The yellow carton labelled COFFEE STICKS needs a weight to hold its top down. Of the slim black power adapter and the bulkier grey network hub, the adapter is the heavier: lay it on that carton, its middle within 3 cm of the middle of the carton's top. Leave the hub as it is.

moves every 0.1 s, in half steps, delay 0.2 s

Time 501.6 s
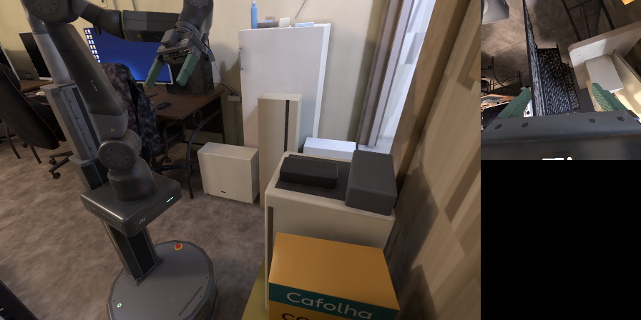C531 R455530395464564432582487445110e386481430

hold
R512506499501502494500
R529514497502506484500
R554524494504510473500
R573534494505514465500
R588542494508520458500
R596544492510522454500
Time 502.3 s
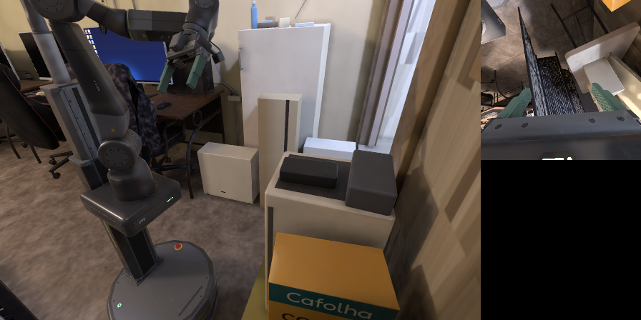C531 R466535395472571436574474438110e392481432

R599546493512524453500
R599548493512526453500
R599548493515526454500
R598548494518528456500
R598548494520528458500
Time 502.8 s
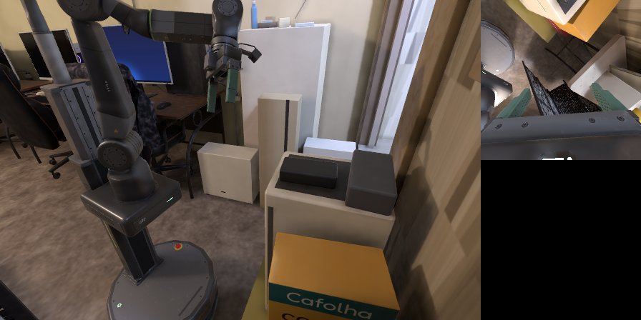C531 R493548393492586449542457420110e408482433

R598550494521528459500
R596552495523530460500
R595554493525532461500
R592556493527532465500
R589558495530530465500
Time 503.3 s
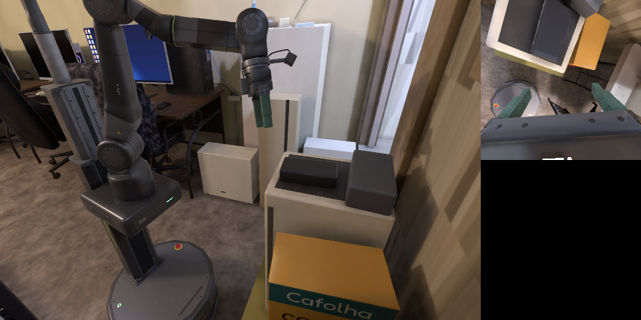C531 R517561391511593465505465407110e422485431

R579558495529528468500
R566554494525526473500
R548546496523522480500
R529536500517516486500
R512522499509508492500
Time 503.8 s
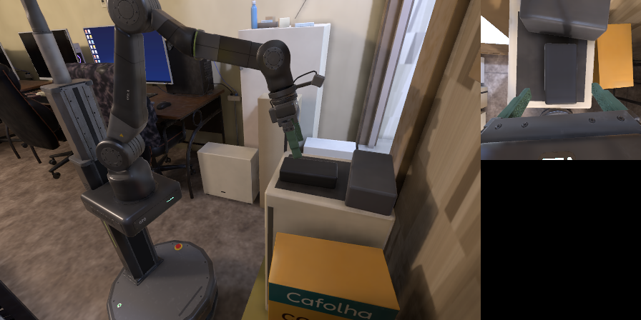C531 R540578390531594485470495405110e440491426

R503508501
R498500501502500499500
hold
hold
R495508493
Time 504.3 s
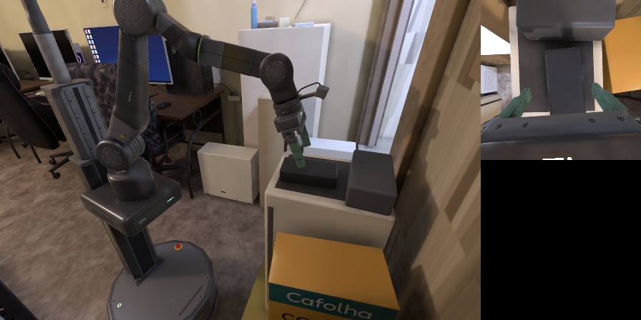C531 R542581390534593488466500406110e441492425

R493522486
R498534482
R505540487
R510540493
R509532496500500500493
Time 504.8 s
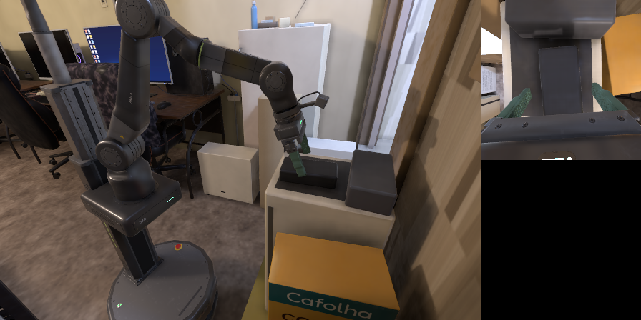C531 R543588387534593488467500406110e445494423

R506522498
R503512498
R500506500499500498493
hold
R497498499500500500493
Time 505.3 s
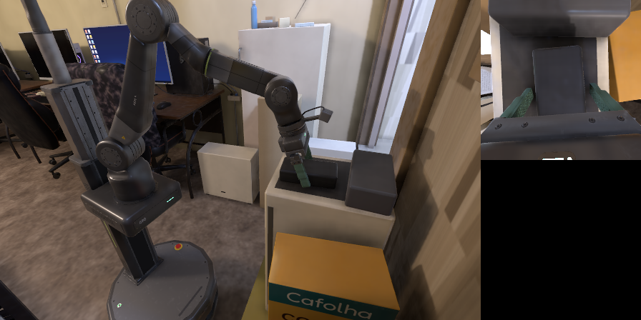C531 R545594386534593488466500406097e449496423

hold
R497498499500500500493
hold
R498498501500500500493
hold
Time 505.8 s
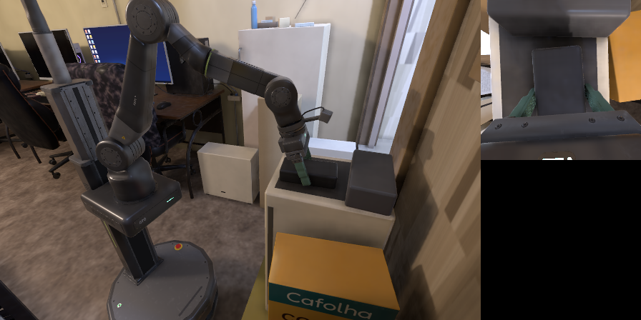C531 R545594386534593488467500406083e449496423

R497498499500500500493
hold
hold
R497498499500500500504
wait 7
R496498501
R496496501
R496496501
hold
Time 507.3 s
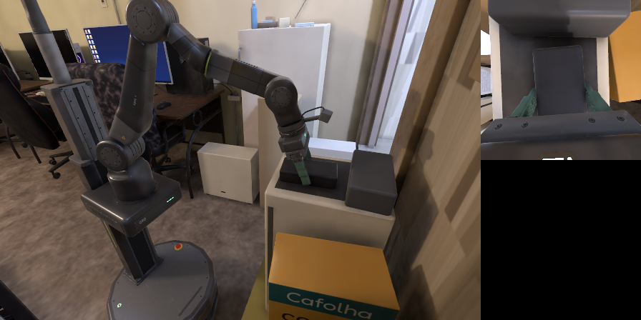C531 R545594386534593488466500406079e448496423

hold
R491474501
R486446500
R482420488
R481406472
R483410451
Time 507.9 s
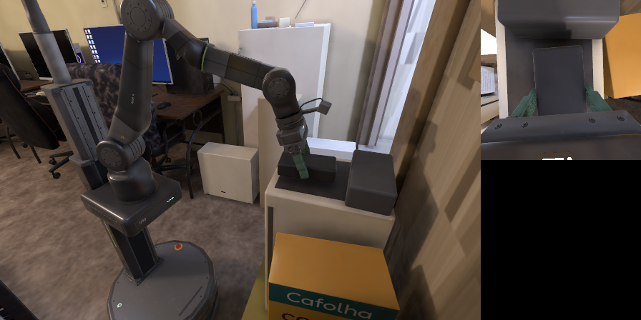C531 R543585385534593488466500406079e443493423

R488426433
R494446417
R498464405
R500486401
R503508401
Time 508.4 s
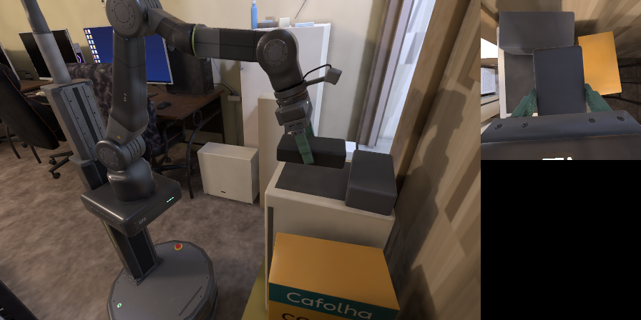C531 R541567366534593488467500406079e441493416

R505526407
R505542412
R504558425
R504570435
R504580449
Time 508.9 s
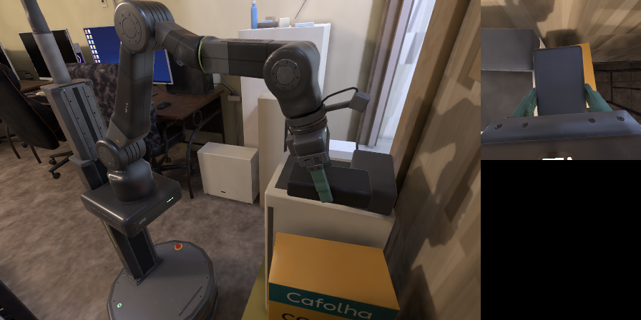C531 R542577341533594488467500406079e451502403

R503586462
R501582477
R499572488
R497554495
R497536499
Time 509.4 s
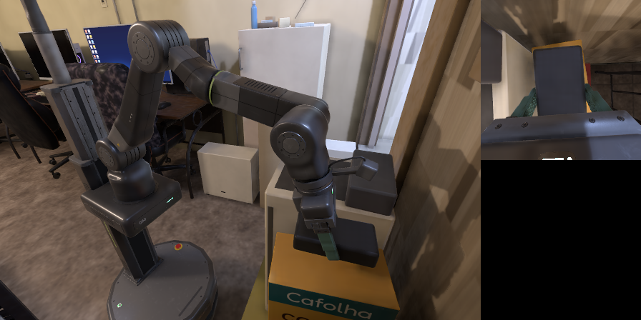C531 R544600331534593488467500406079e459510395

R498516501
hold
hold
hold
hold
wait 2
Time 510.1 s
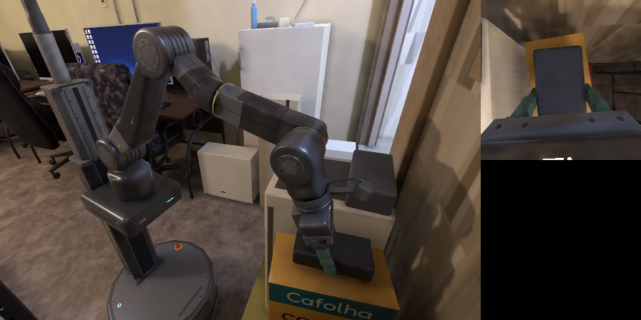C531 R544606330534593488466500406079e460512394

R498496504
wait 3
R497508499
R496522498
R497524499
R497514502
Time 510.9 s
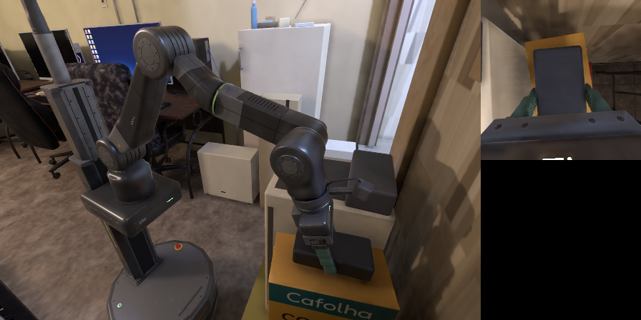C531 R544607331534593488467500406079e461513393

R497506502
R498504501500500500500
hold
hold
hold
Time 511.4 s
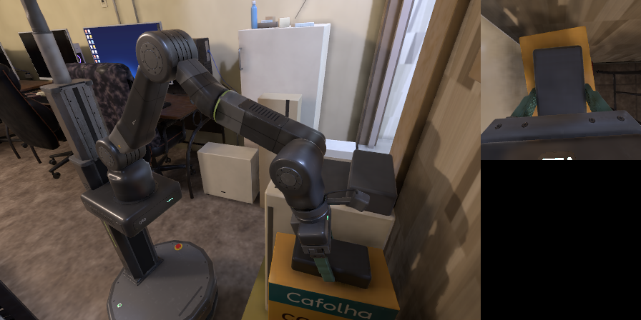C531 R544612330534593488466500406079e462514393

R497500502500500500531
hold
hold
hold
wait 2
R494486502
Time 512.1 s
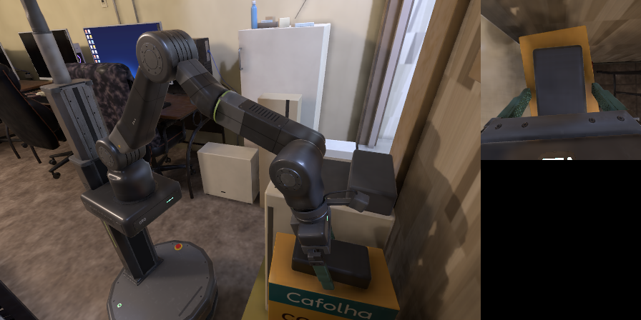C531 R543612331534593488467500406110e462514393

R486466505
R478444507
R472424509
R469418511
R472424512
R477440509
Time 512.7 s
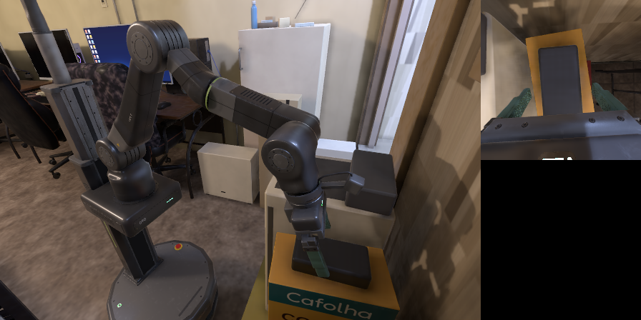C531 R539598332534593488466500406110e454506397

R485456506
R491474504
R495488503
R497496502
hold
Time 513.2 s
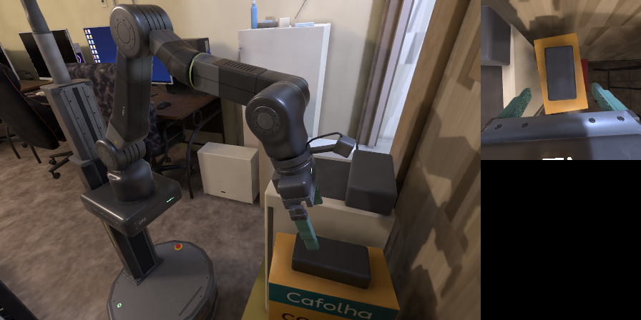C531 R534586334534593488466500406110e448501399

hold
hold
hold
hold
hold
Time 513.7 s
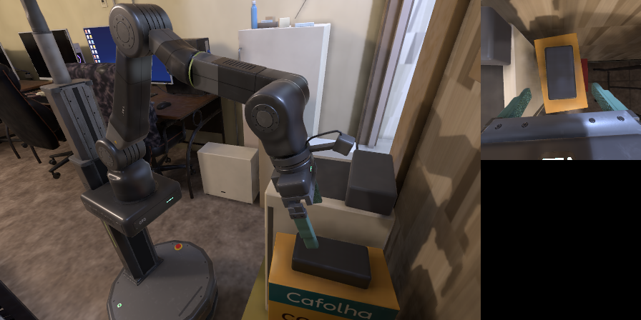C531 R534586334534593488466500406110e448501400

hold
hold
hold
hold
hold
